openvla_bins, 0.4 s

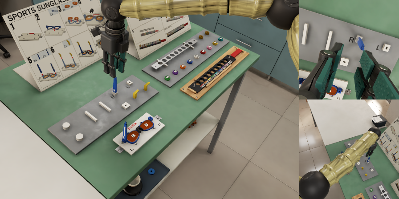R -126 -111 1033, -10 72 69, 64 -48 60, 30. Camera 802, 10 -71 -70

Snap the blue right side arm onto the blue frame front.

120 122 160 128 128 128 68
